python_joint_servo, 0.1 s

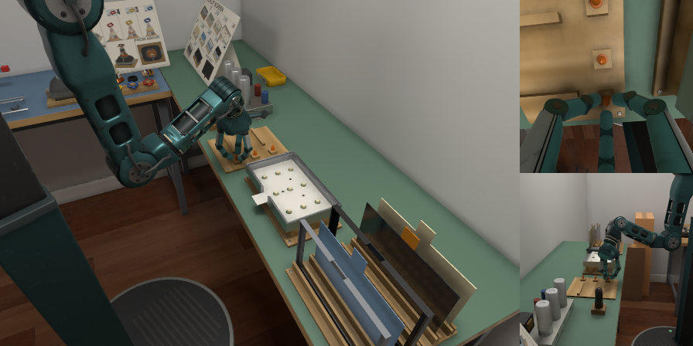R joints 7 -1 117 25 -84 145, 417 7 31, 0 0 -100, -83 -55 0, 19, tips 0 -18 153, 16 9 152, -16 9 152. Torso joints 674. Base. Camera -116 -620 643, 54 54 -64, 70 -71 -1
arm.servo_j([0.115, -0.015, 2.039, 0.430, -1.465, 2.522])
arm.gripper.move(0.019)
arm.move_thumb(0.000, -0.018, 0.153)
arm.move_index(0.016, 0.009, 0.152)
arm.move_middle(-0.016, 0.009, 0.152)
torso.move(0.674)
base.move(0.000, 0.000, 0.000)

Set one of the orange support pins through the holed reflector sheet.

arm.servo_j([0.117, -0.018, 2.022, 0.432, -1.446, 2.512])
arm.gripper.move(0.010)
arm.move_thumb(0.000, -0.013, 0.153)
arm.move_index(0.012, 0.007, 0.152)
arm.move_middle(-0.012, 0.007, 0.152)
